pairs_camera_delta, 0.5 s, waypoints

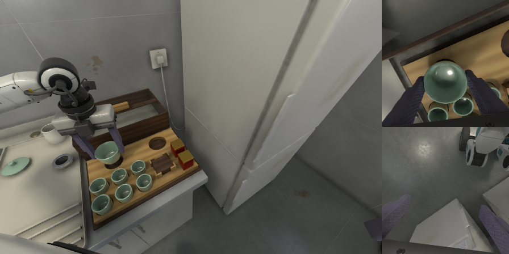R 358 171 215, 0 72 69, -97 -16 17, 128. L -273 81 482, -2 72 70, 96 -19 21, 74. Base. Camera 1273, 0 -72 -69

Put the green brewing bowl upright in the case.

R: position x=+0 y=+0 z=+0 | L: position x=+0 y=+7 z=+5 rotation rx=+0.1 ry=+0.1 rz=-0.1 grip=-10 | base forward=+0 left=+0 turn_left=+0.0
